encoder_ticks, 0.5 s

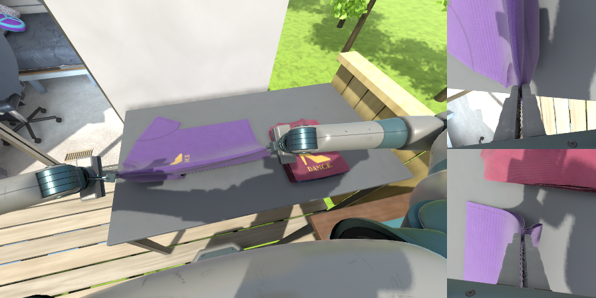R joints 59 63 -93 134 28 -73 -7, 508 -299 952, 51 0 -86, -86 1 -51, 4. L joints 66 67 -100 132 29 -65 -9, 512 331 952, 50 -1 -86, -86 0 -50, 4. Torso joints 858. Base. Head -12 55. Camera 123 -15 1573, 56 -12 -82, -21 -98 0
2725,2763,991,3572,2364,1219,1967,4,2795,2813,913,3549,2381,1307,1945,4,858,0,0,2048,1911,2675

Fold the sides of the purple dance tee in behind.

2602,2774,962,3602,2099,1223,2066,6,2665,2821,892,3580,2098,1293,2073,6,858,0,0,2048,1909,2674
